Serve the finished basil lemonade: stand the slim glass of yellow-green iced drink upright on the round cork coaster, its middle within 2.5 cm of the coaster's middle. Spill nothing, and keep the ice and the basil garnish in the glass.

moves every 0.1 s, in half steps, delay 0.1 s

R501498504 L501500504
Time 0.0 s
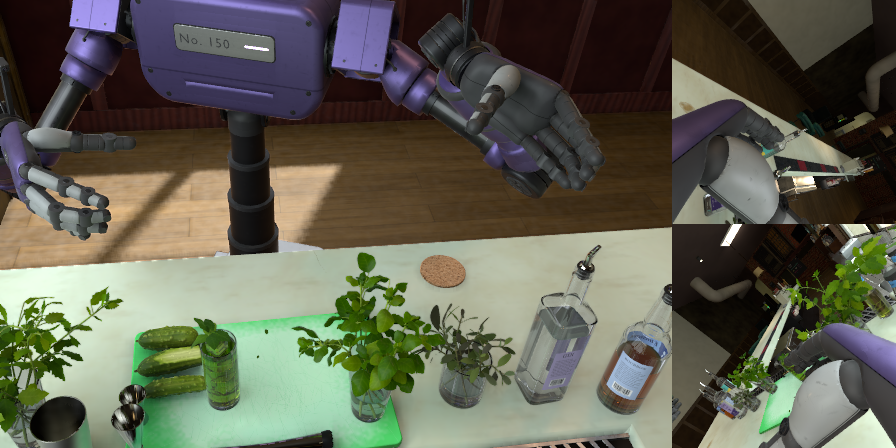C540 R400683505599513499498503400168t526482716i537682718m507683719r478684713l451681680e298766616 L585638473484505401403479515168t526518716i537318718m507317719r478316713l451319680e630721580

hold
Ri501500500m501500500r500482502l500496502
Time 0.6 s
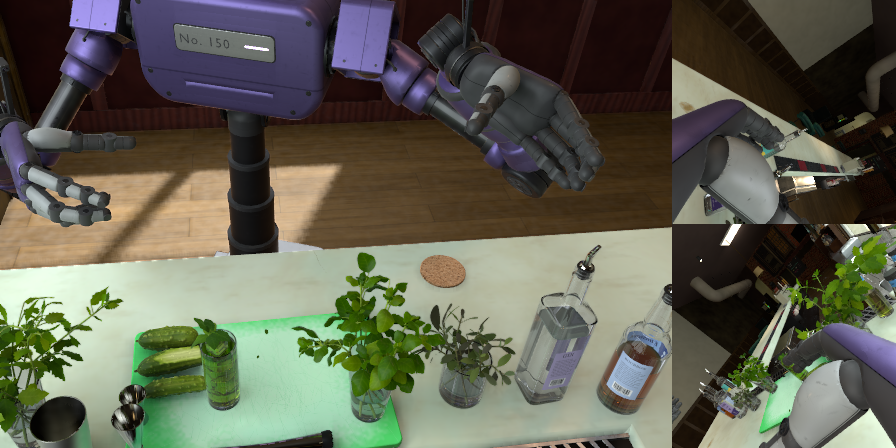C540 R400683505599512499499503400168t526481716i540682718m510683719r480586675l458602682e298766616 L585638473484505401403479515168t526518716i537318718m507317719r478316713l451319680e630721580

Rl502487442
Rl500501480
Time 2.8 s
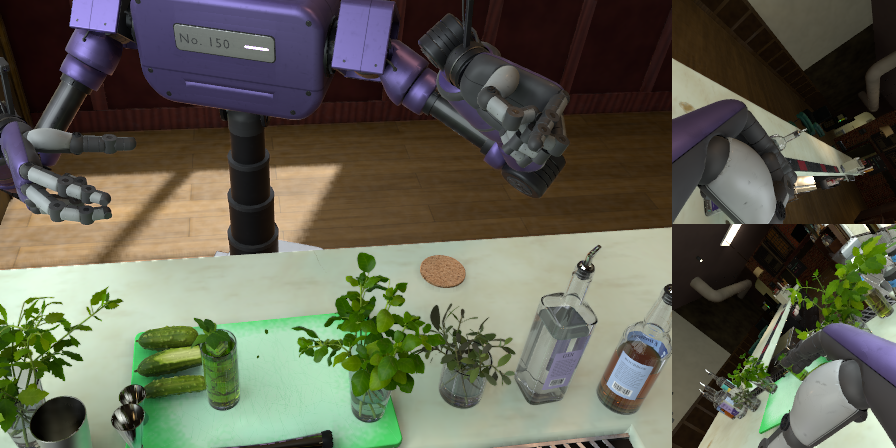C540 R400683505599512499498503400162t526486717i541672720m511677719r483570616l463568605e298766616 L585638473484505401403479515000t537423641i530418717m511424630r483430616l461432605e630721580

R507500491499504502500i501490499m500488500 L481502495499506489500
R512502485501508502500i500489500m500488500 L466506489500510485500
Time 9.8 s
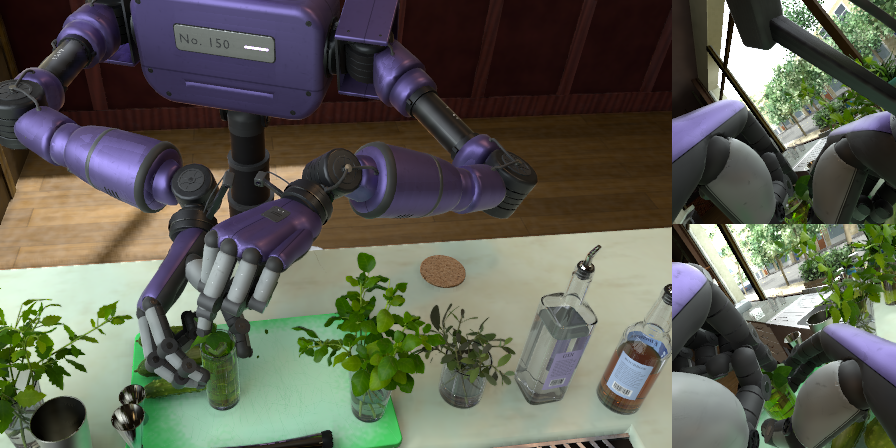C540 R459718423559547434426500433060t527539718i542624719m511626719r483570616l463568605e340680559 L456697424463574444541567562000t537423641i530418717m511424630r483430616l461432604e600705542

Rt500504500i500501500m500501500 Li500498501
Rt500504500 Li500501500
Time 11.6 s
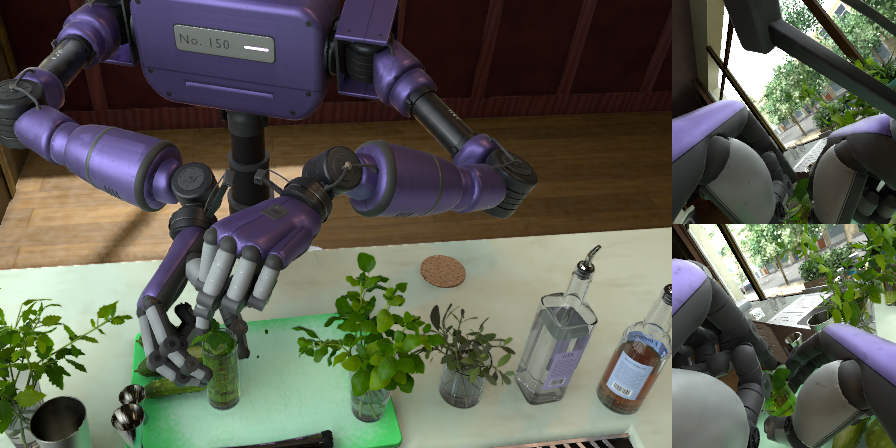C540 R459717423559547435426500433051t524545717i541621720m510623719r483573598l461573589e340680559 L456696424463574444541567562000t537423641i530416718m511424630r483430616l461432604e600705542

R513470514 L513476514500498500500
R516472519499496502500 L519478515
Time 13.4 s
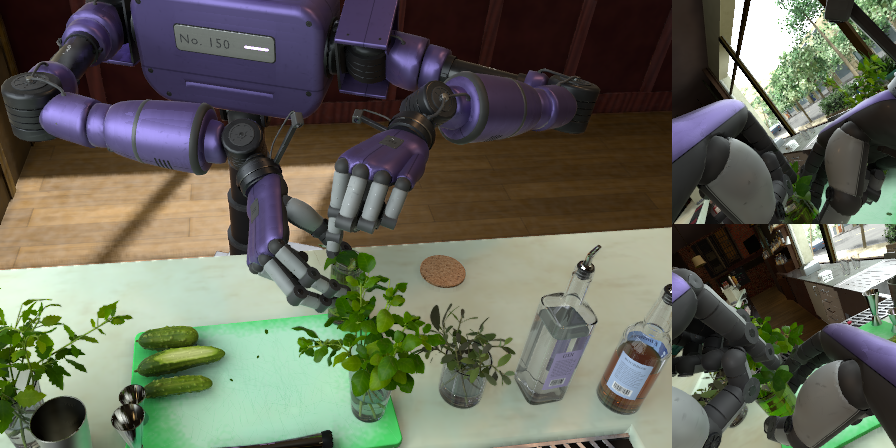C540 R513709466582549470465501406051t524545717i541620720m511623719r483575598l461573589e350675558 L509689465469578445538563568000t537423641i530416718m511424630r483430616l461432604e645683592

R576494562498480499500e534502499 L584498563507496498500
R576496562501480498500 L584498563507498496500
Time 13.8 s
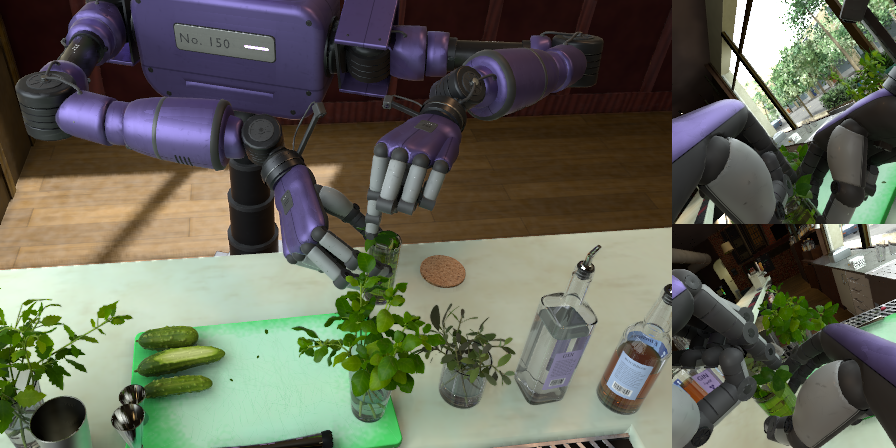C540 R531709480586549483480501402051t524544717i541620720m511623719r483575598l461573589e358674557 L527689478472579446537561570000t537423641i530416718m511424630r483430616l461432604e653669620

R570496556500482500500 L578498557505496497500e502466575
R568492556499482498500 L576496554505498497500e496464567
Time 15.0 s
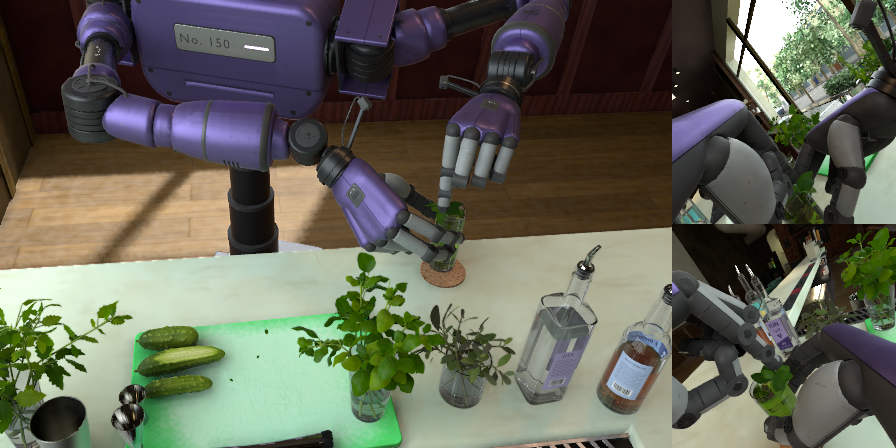C540 R565714507587549510511501401051t524545717i541620720m511623719r483575598l461573589e379676559 L562694504476582448535557574000t537423641i530416718m511424630r483430616l461432604e646648678

R506516508e504534501 L516514511
R504512507e502520501 L512514509
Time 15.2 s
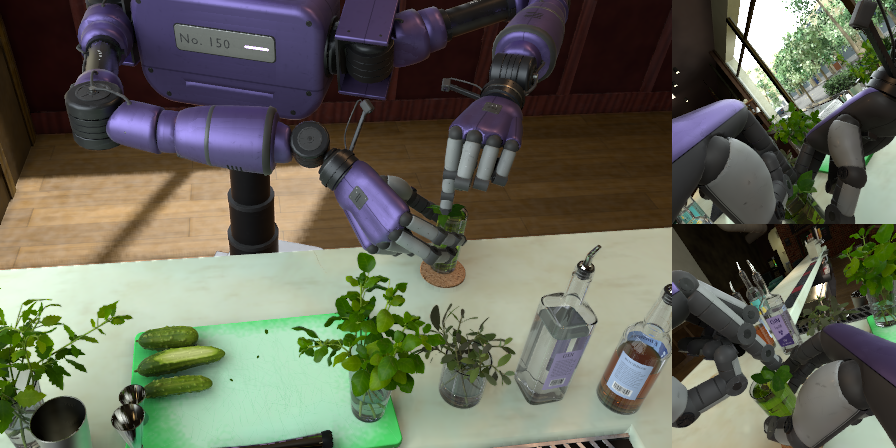C540 R566717508586549511512501401051t524545717i541620720m511623719r483575598l461573589e381680560 L564696504476582448535557574000t537423641i530416718m511424630r483430616l461432604e646650680

R502508507 L508510508
R501508504 L506506508
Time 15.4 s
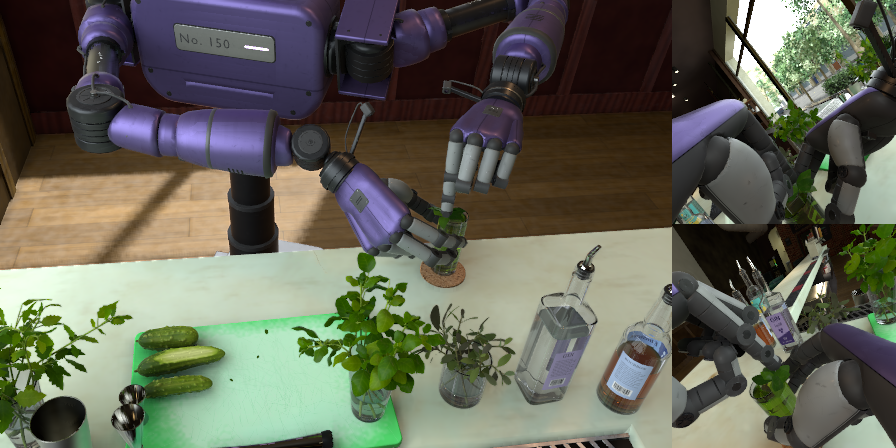C540 R566718508587549511512501401051t524544717i541620720m511623719r483575598l461573589e381682560 L564698505476582449535557575000t537423641i530416718m511424630r483430616l461432604e646650680

R499504504 L507502506
R499502504
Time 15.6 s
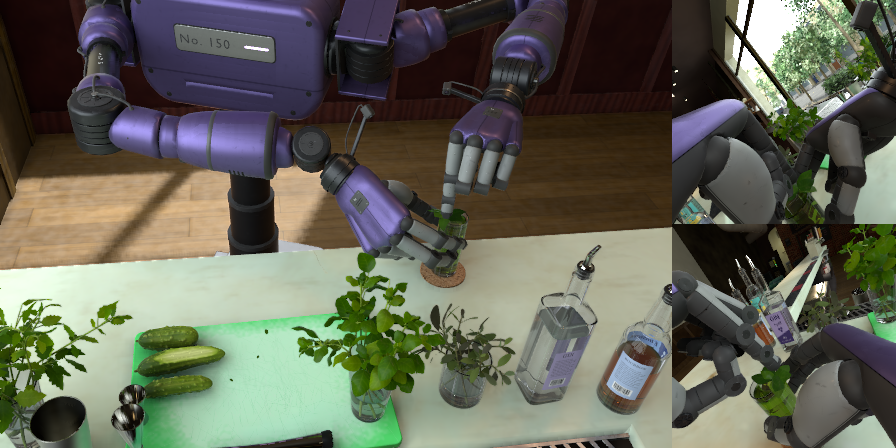C540 R567719508587549511512501401051t524545717i541620720m511623719r483575598l461573589e381683560 L565699505476583449535556575000t537423641i530416718m511424630r483430616l461432604e646650680

hold
hold
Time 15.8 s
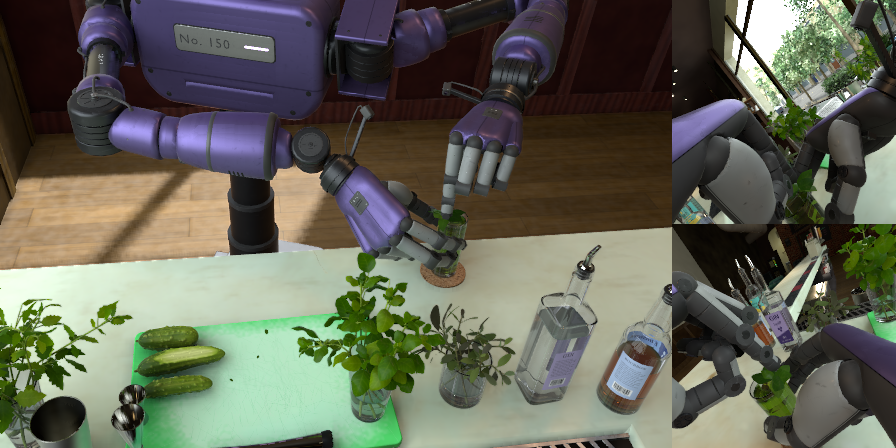C540 R567719508587549511512501401051t525545717i541621720m511623719r483575598l461573589e381684560 L565699505476583449535556575000t537423641i530416718m511424630r483430616l461432604e646650680

hold
R499502504
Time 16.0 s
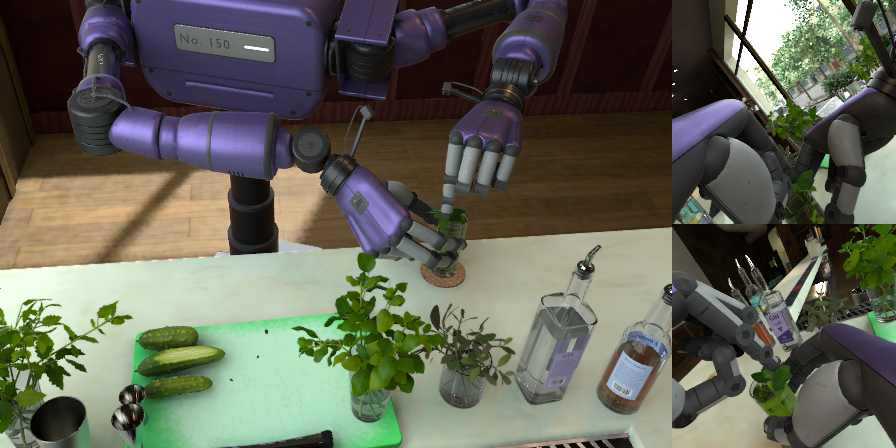C540 R567719508587549511512501401051t525545717i541621720m511623719r483575598l461573589e381684560 L565699505476583449535556575000t537423641i530416718m511424630r483430616l461432604e646650680

Rt503519495i499490497m500491497r499499503l501499503
R501502504t502503499i500500499m500499499r500498507l502497509
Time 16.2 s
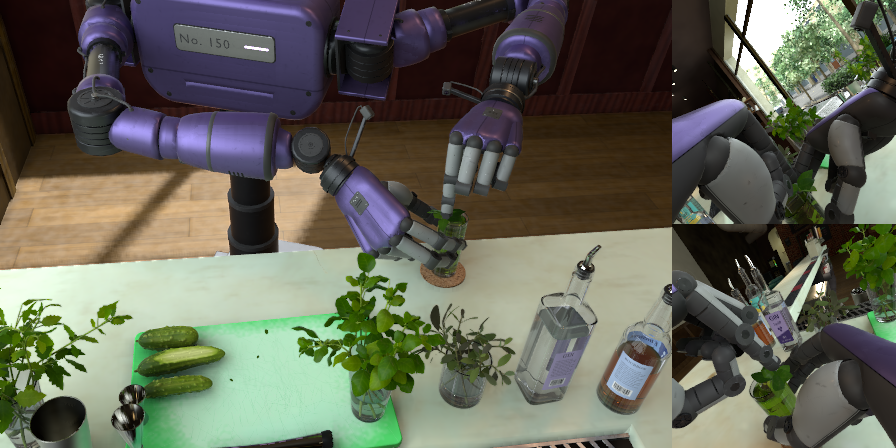C540 R566720508587549511512501401051t525544717i542621720m511623719r483575598l461573589e381684560 L565699505476583449535556575000t537423641i530416718m511424630r483430616l461432604e646650680

Rt501493500i500506499m500505500r500496514l501498509
Rt500491500i500507500m500505500l501497511
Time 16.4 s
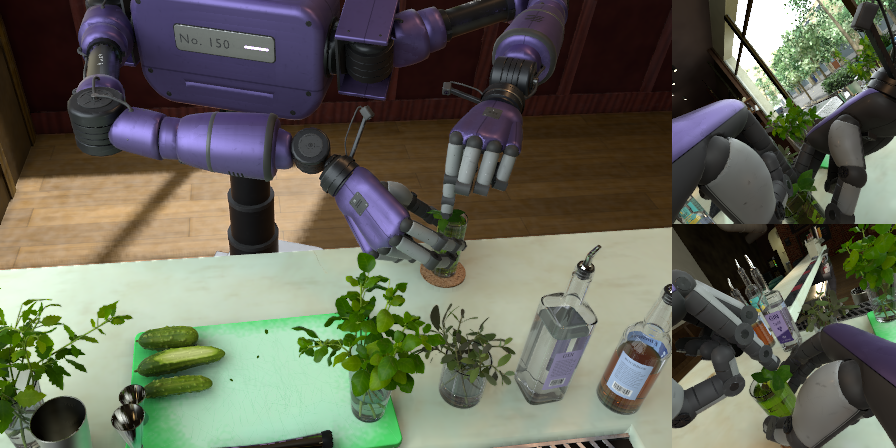C540 R567720508587549511512501401054t526543717i542622719m511624719r483573604l462570595e381684560 L565699505476583449535556575000t537423641i530416718m511424630r483430616l461432604e646650680

Rt500491500i500506500m500505500r500499508
R499500504t500496500i500502500m500502500
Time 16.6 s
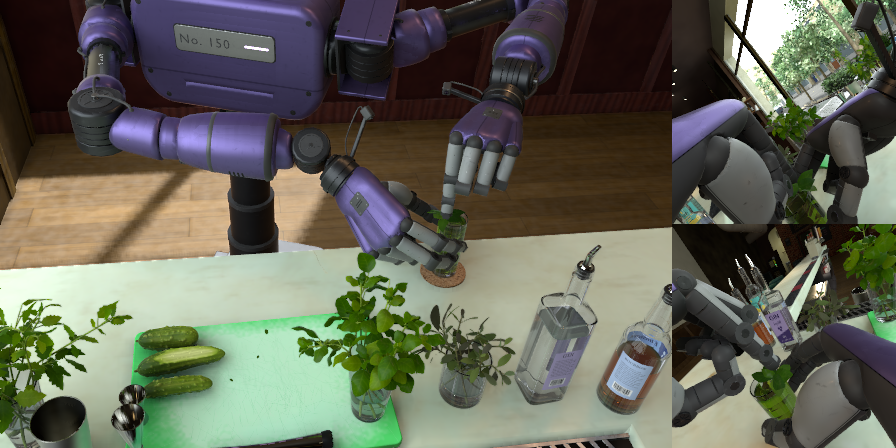C540 R567720508587549511512501401064t526537717i542627719m511628719r483570613l462569602e381684560 L565699505476583449535556575000t537423641i530416718m511424630r483430616l461432604e646650680

Rt500500501r500500502
Rt500496500i500504500m500504500
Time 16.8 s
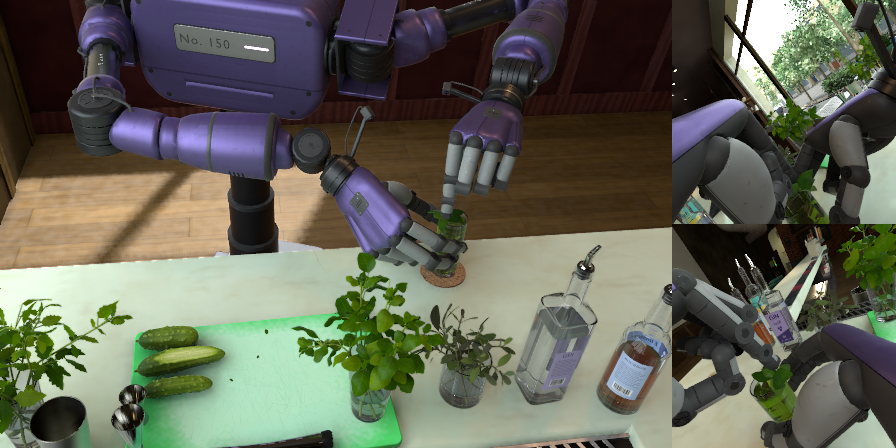C540 R567720508587549511512501401068t526534717i542628719m511629719r483571615l463568604e381684560 L565699505476583449535556575000t537423641i530416718m511424630r483430616l461432604e646650680

R499498504t500490500i500511500m500510500
R497496503
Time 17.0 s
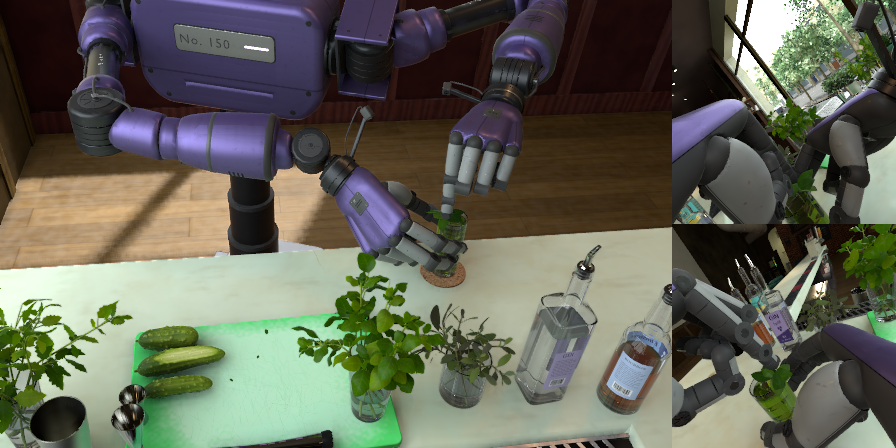C540 R566720508587549511512501401073t526532718i542631719m511632719r483570615l463568604e381684560 L565699505476583449535556575000t537423641i530416718m511424630r483430616l461432604e646650680

R489490501 L505492505
R481484501i500501500 L505486505
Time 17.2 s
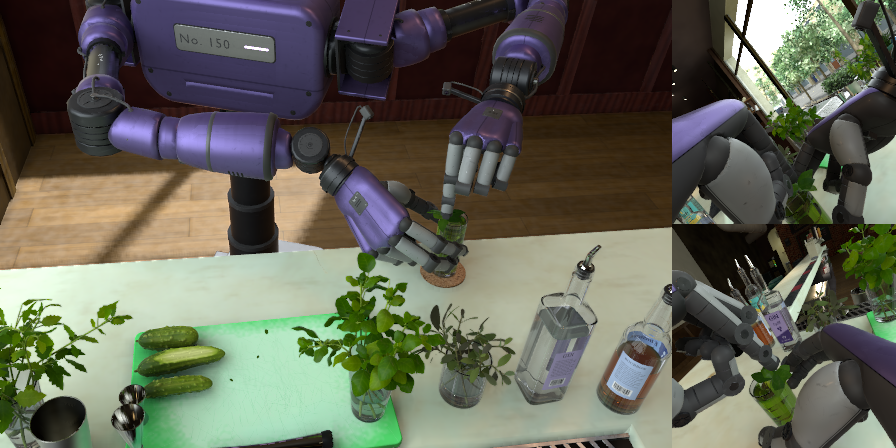C540 R566720508587549511512501401087t526526718i542639719m511638719r483570615l463568604e381684560 L565699505476583449535556575000t537423641i530416718m511424630r483430616l461432604e646650680

R469476500 L505476505
R459470499 L505470505
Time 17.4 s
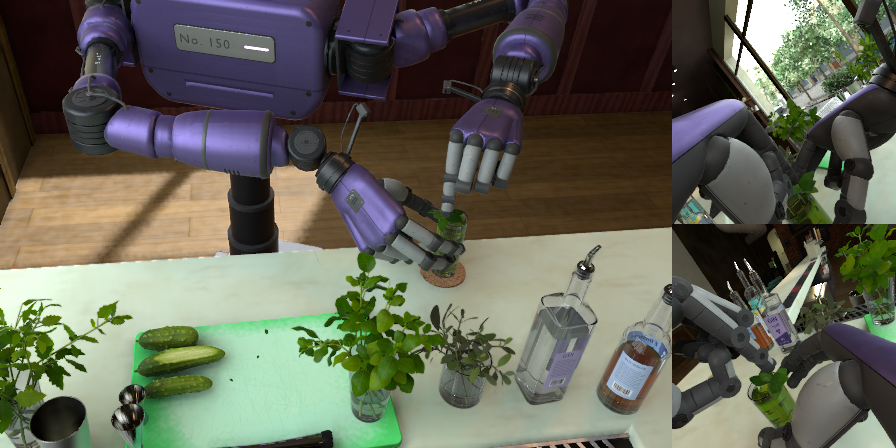C540 R563717508587549510511501401088t526525717i542639719m511639719r483570615l463568604e379683559 L565698505476583449535556575000t537423641i530416718m511424630r483430616l461432604e646651680

R449464498 L506462510
R443460497 L508458515
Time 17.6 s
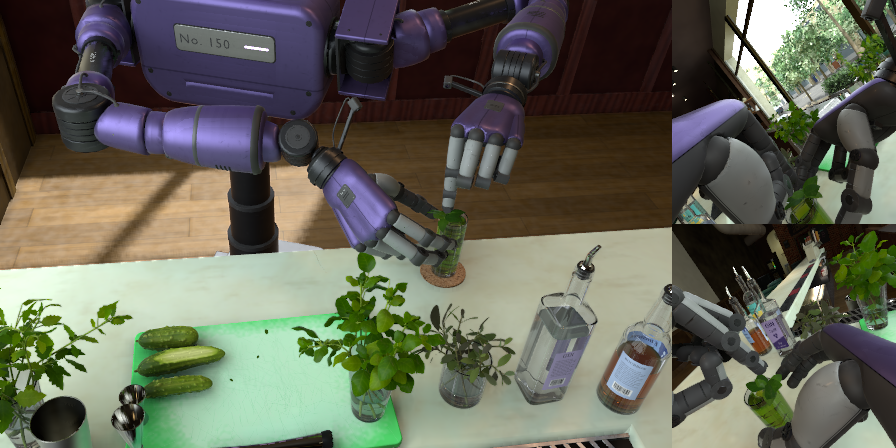C540 R558714507587548510511501401088t526525717i542639719m511639719r483570615l463568604e374681559 L565694505476583449535556575000t537423641i530416718m511424630r483430616l461432604e646651681

R443460497 L512456524
R449462498 L515458529
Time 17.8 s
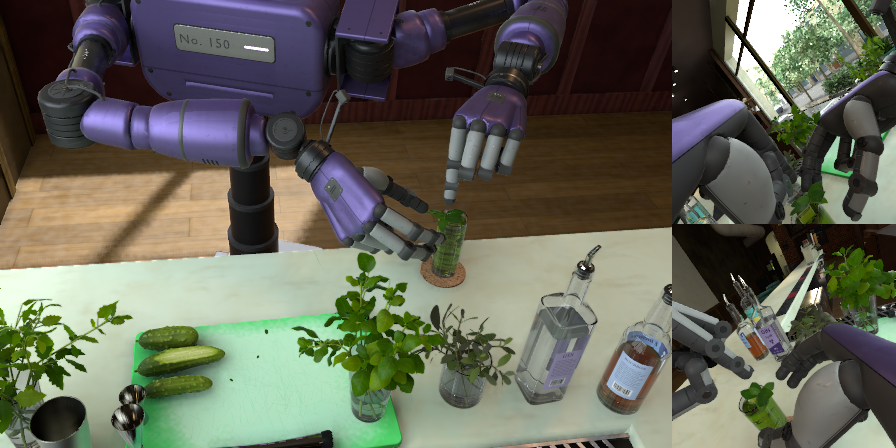C540 R552709506587548509510501401088t526525717i542639719m511639719r483570615l463568604e368679558 L565690507476583449535556575000t537423641i530416718m511424630r483430616l461432604e646653682

R459468499e454462500 L516466533
R469478500 L516476533
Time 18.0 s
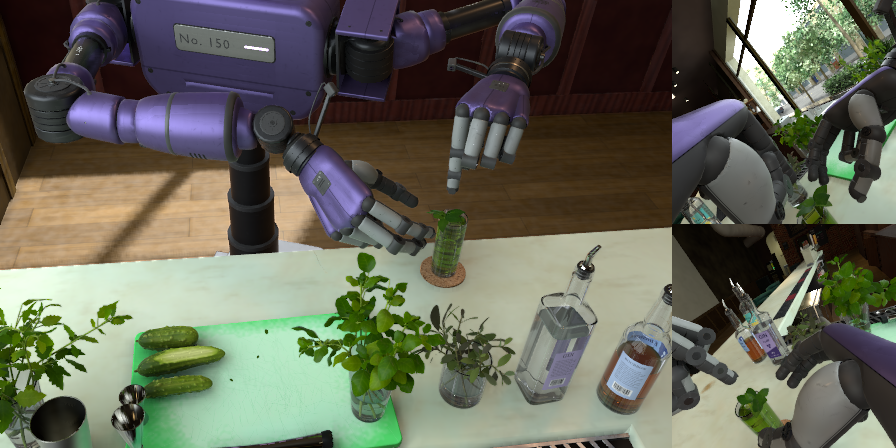C540 R546705506587548510511501401088t526525717i542639719m511639719r483570615l463568604e362675557 L567685510476583449535556575000t537423641i530416718m511424630r483430616l461432604e645656685

R483488502 L514486525
R493494502 L509494513
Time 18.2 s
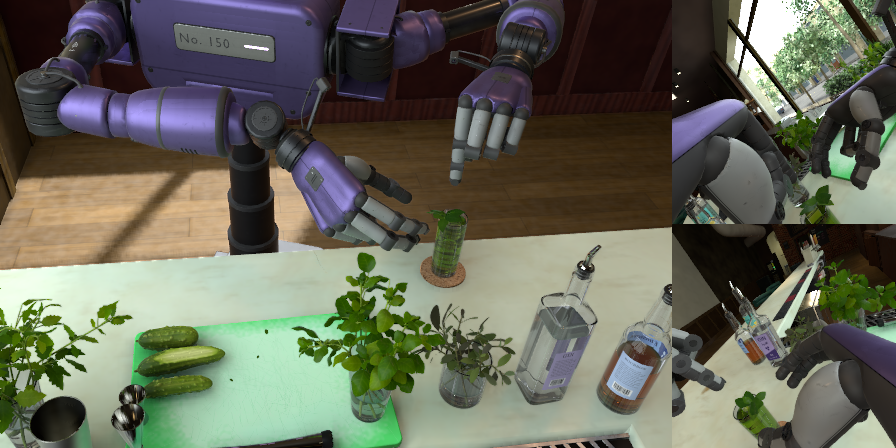C540 R543703505587549510511501401088t526525717i542639719m511639719r483570615l463568604e359672558 L568683513477582449535557575000t537423641i530416718m511424630r483430616l461432604e644658689

R499498502 L505498505
hold
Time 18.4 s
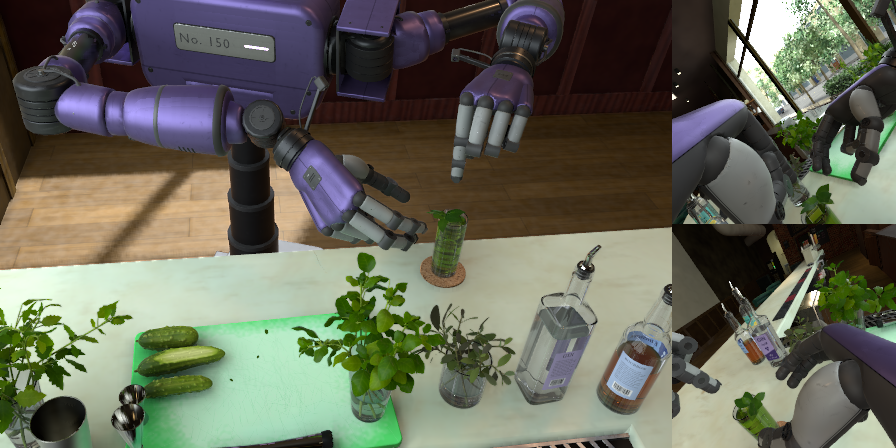C540 R543703505587549511511501401088t526525717i542639719m511639719r483570615l463568604e358671558 L569683514476583449535556575000t537423641i530416718m511424630r483430616l461432604e644660690

hold
hold
